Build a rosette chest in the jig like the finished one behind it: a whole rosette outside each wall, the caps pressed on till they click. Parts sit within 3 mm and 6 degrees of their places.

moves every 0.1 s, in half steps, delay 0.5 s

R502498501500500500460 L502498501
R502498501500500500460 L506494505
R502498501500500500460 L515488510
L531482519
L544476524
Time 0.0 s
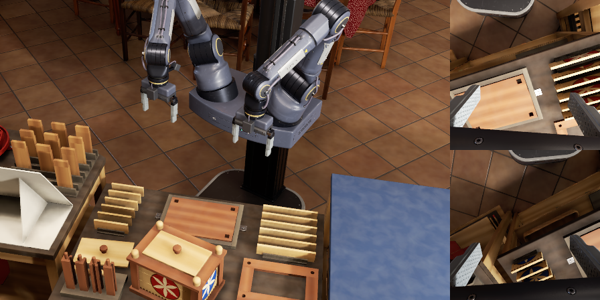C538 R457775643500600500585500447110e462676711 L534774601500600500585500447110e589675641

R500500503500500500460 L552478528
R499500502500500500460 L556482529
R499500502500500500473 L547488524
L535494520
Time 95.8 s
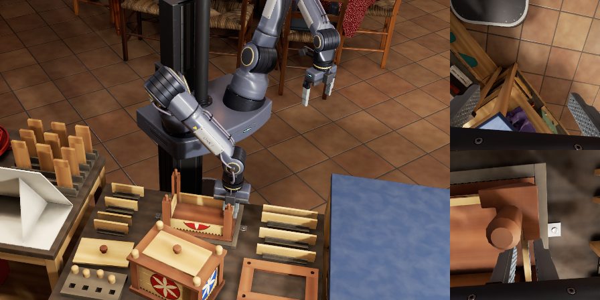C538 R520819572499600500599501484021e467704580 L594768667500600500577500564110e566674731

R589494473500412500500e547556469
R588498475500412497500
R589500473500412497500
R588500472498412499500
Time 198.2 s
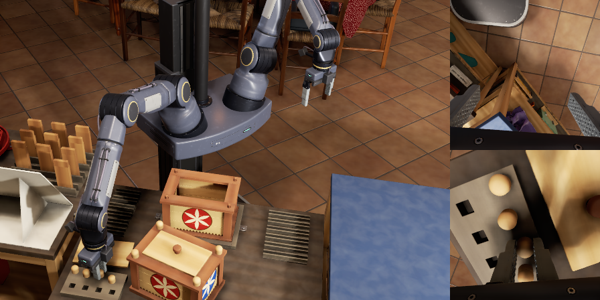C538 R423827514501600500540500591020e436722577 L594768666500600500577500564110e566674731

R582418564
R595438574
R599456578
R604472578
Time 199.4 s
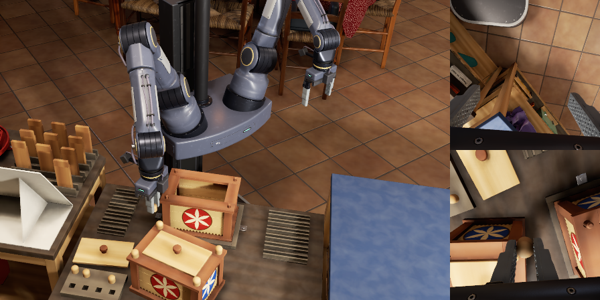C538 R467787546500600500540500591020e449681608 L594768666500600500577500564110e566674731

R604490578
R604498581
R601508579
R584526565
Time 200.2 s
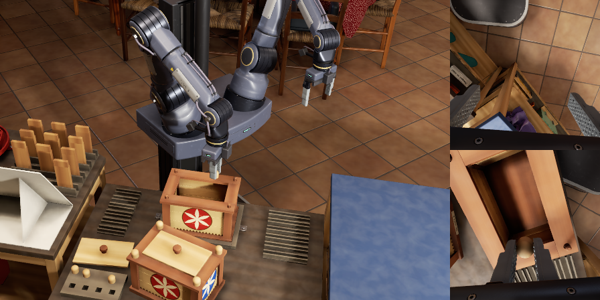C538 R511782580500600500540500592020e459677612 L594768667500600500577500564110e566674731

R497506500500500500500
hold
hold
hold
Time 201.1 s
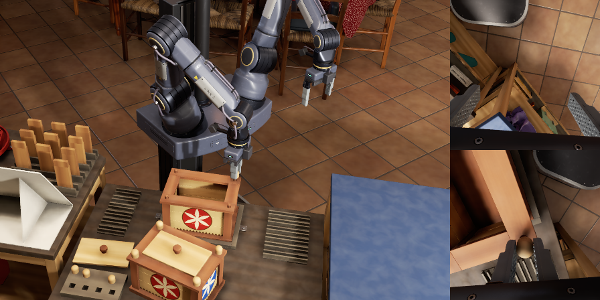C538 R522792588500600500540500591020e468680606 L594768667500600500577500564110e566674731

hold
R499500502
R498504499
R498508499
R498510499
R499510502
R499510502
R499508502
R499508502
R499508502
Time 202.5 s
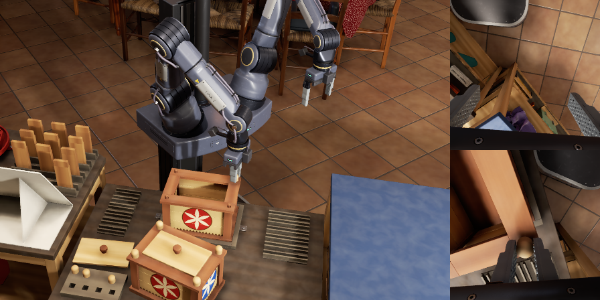C538 R522796587500600500540500591020e470681605 L594768667500600500577500564110e566674731

hold
hold
hold
R499498502
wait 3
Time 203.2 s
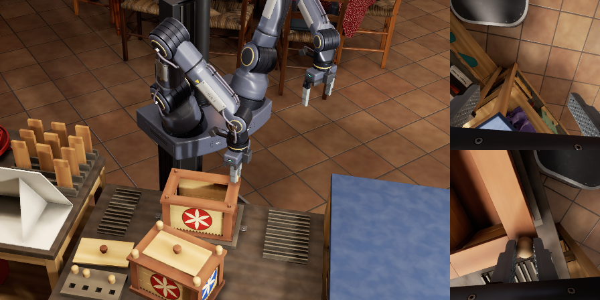C538 R522796587500600500540500591020e470681605 L594768667500600500577500564110e566674731

R499500502500500500510
R499500502500500500508
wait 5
R499490502
R497478500
R499472502
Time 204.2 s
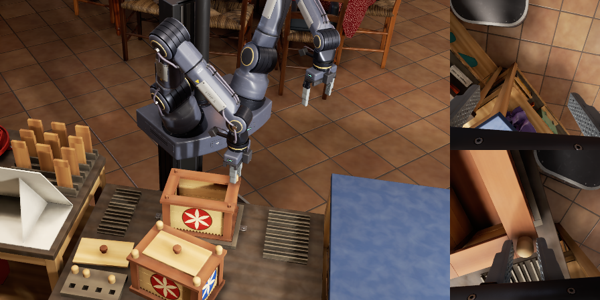C538 R522796587500600500540500591028e470681605 L594768667500600500577500564110e566674731

R499476502
R499484502
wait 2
R499500502500500500472
hold
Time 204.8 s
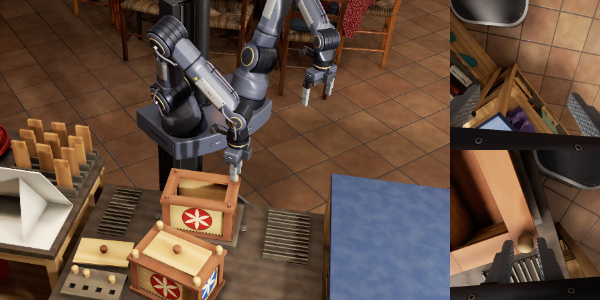C538 R522792588500600500540500591028e467680607 L594768667500600500577500564110e566674731

hold
hold
hold
hold
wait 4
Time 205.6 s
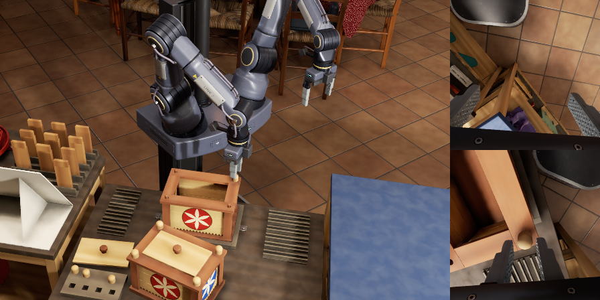C538 R522791588500600500540500591028e467680607 L594768667500600500577500564110e566674731

hold
R499500502
R499504502
R497508500
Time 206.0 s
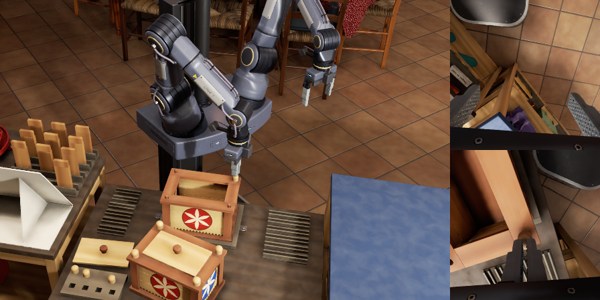C538 R522791588500600500540500591000e467680607 L594768667500600500577500564110e566674731

R497508500
R499508502
R499512502
R497514500
R497516500
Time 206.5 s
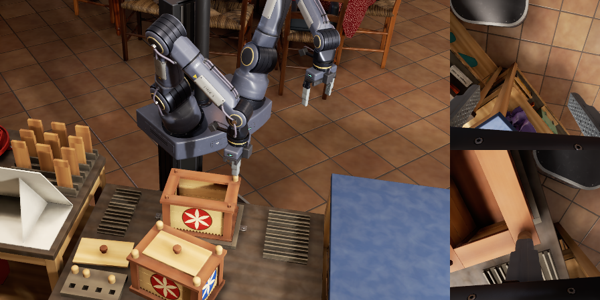C538 R522791588500600500540500592000e467680607 L594768667500600500577500564110e566674731

hold
hold
R497498500
R496482499500500500536
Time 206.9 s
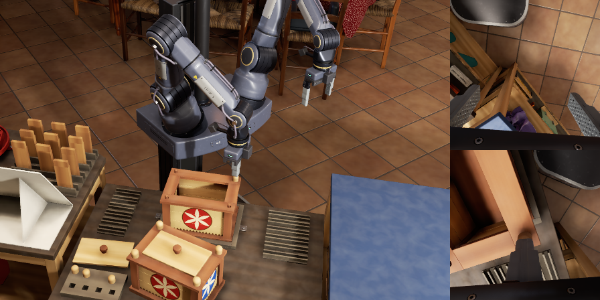C538 R522792588500600500540500592000e468680607 L594768667500600500577500564110e567674731

R483464489
R462456478500502500500
R432470457500506500500
R406486439500508500500
R392500431500508500500
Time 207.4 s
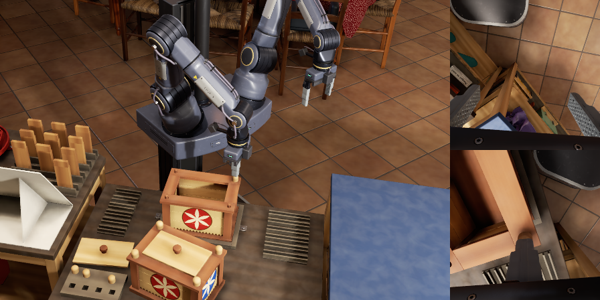C538 R522791587500600500540500591000e467680607 L594768667500600500577500564110e566674731

R388506425500508500500
R390512427500508500500
R390514427499508502500
R390516429499506502500
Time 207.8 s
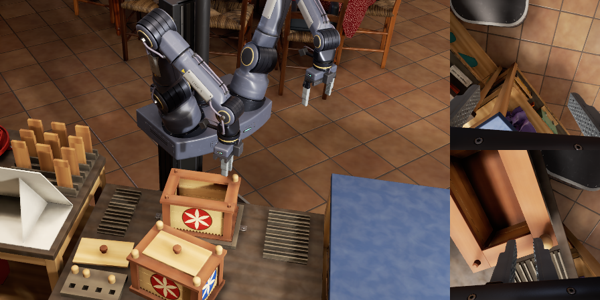C538 R512785581500600500543500590028e460678611 L594768667500600500577500564110e566674731

R390516429499506502500
R389516428500508500500
R389516428500508500500
R391514428499508502500
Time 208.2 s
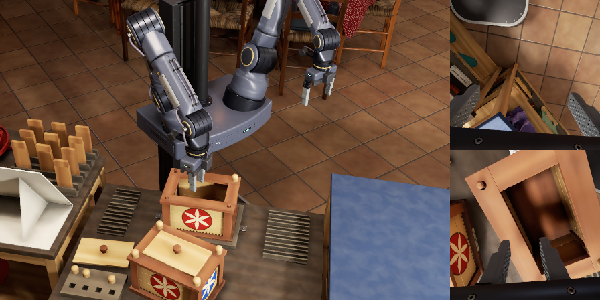C538 R486787563501600501549499587036e451678612 L594768667500600500577500564110e566674731

R391514428497508500500
R392516431497508500500
R390520429499508502500
R393526429499508502500
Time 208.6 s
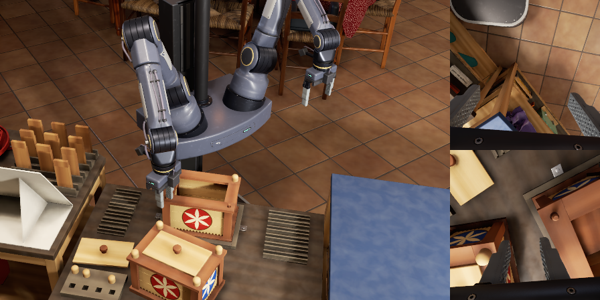C538 R463790547501600501553499585036e449682606 L594768667500600500577500564110e566674731

R395536430500508500500
R401554435500506500500
R410570440499506502500
R433582455
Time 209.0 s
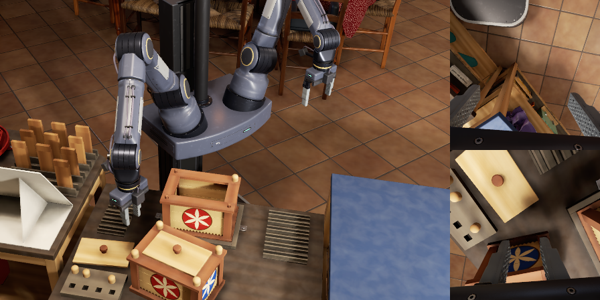C538 R440794532500600500558500582036e444691596 L594768667500600500577500564110e566674731

R458582472497504500500
R481566488
R494544495
R500520500
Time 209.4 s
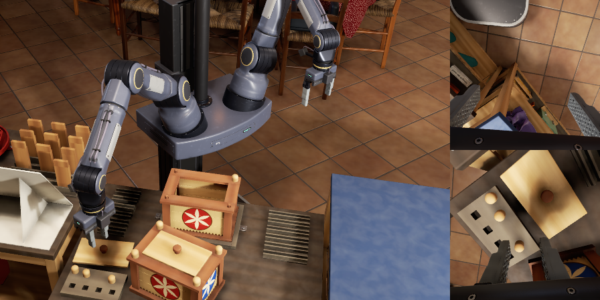C538 R419805518500600501562499579036e437708583 L594768666500600500577500564110e566674731

hold
hold
hold
hold
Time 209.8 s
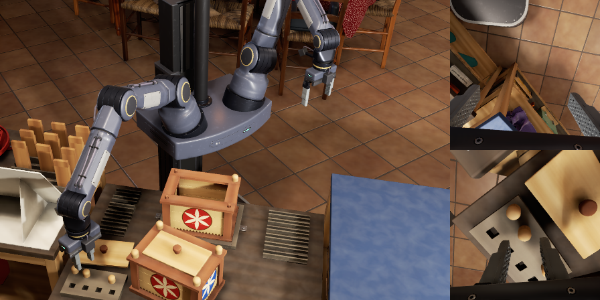C538 R413820514500600501563499577036e434721578 L594768666500600500577500564110e566674731

hold
R500496503
hold
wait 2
R503510502
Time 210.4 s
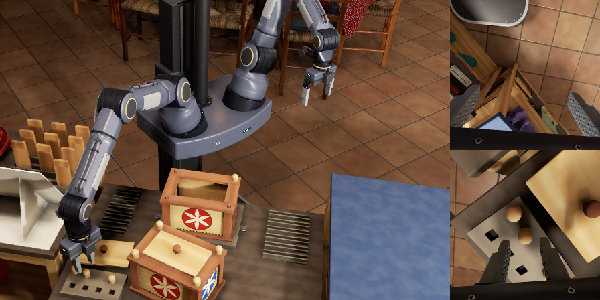C538 R413821514500600500563500577036e434721577 L594768666500600500577500564110e566674731

R502524504
R500534503
R499534502
R502526501
R500514503
R500504503
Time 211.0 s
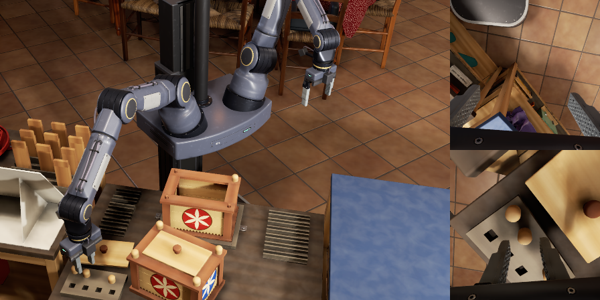C538 R413823514500600500563500577036e434722577 L594768666500600500577500564110e566674731

R500500503
hold
R500498503500500500464
hold
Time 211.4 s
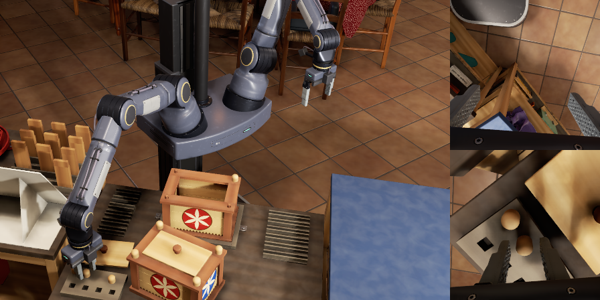C538 R413829514500600500563500577036e434726576 L594768666500600500577500564110e566674731

hold
hold
hold
hold
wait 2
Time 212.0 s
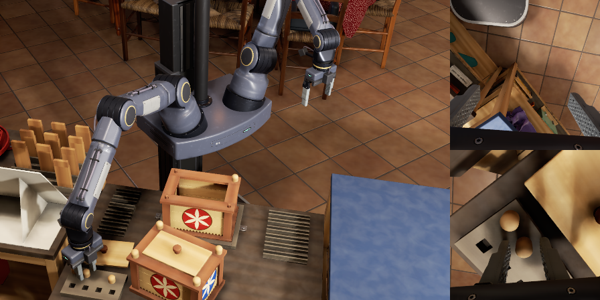C538 R413829514500600500563500577030e434726576 L594768666500600500577500564110e566674731

R502482501
R502462504
R513432515
R528416532
R552412553
R570426570
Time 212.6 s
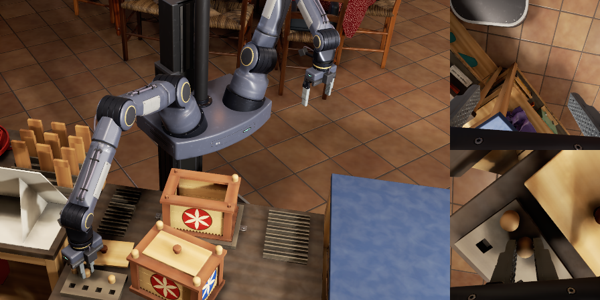C538 R413828514500600500563500577020e434726576 L594768666500600500577500564110e566674731

R583440575
R594450578
R601458576
R604464571
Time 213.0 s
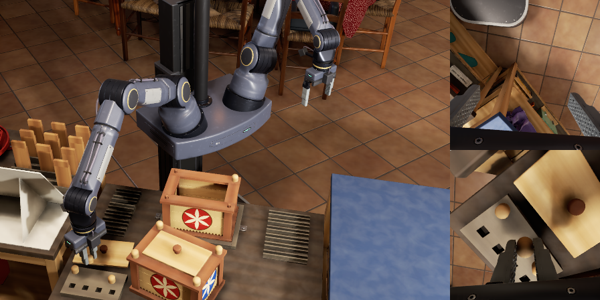C538 R419813520500600500563500577020e437710583 L594768666500600500577500564110e566674731

R611468566
R612470562
R615468554
R617468548
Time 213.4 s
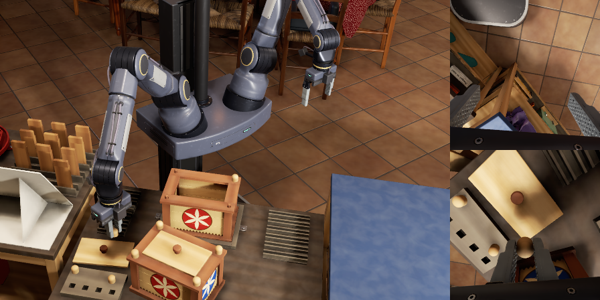C538 R438802535500600500563500577020e444692595 L594768666500600500577500564110e566674731

R619470540
R621470534
R624472526
R624474520
